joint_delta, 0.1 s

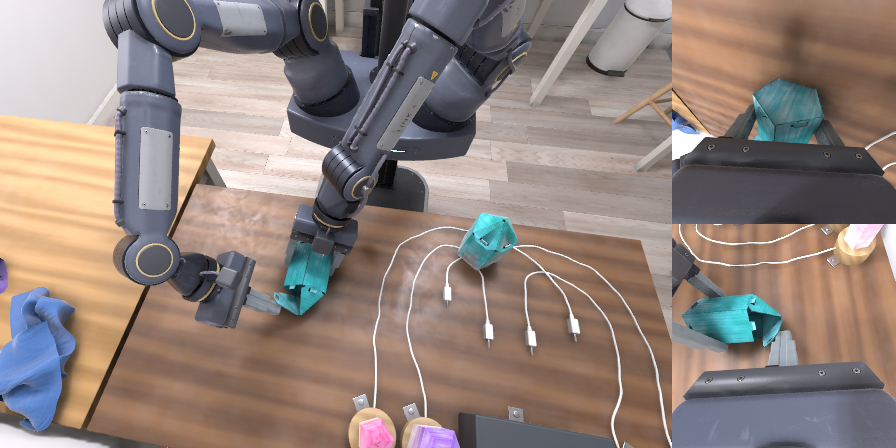R joints 8 57 5 62 16 64 76, 612 -121 66, -2 62 -78, 100 2 0, 0. L joints -40 54 -14 99 -19 11 52, 507 -80 39, 38 -27 -88, -2 95 -31, 77. Torso joints 461. Base. Camera 730 32 642, -46 -11 -88, -20 98 -2

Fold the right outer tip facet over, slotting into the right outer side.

R457476473531472482536501 L501500501499500501500495 B500500500
